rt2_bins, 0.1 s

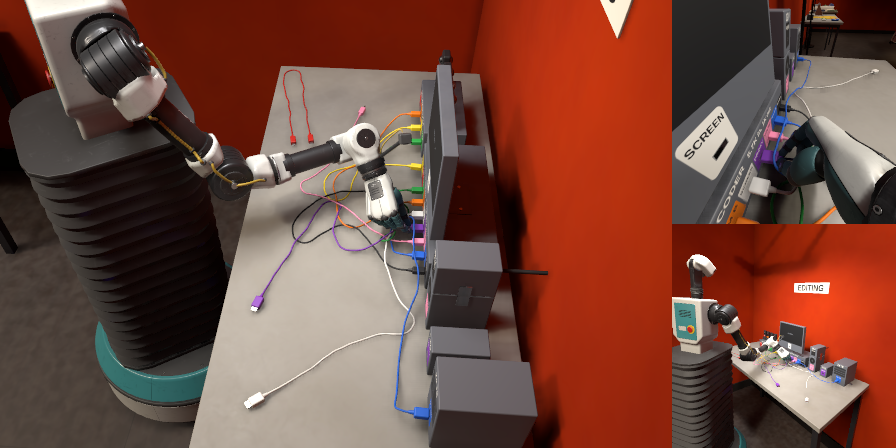R 514 -457 38, 49 -31 -81, -59 -80 -5, 0, tips 13 43 122, 16 59 125, 7 45 63, -10 42 56, -22 42 51. Base. Camera -81 -1243 1089, 31 60 -73, 89 -46 0

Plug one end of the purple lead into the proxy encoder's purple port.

0 129 127 128 129 127 126 255 128 128 128 128 128 128 128 128 128 128 128 128 128 128 128 128 128 128
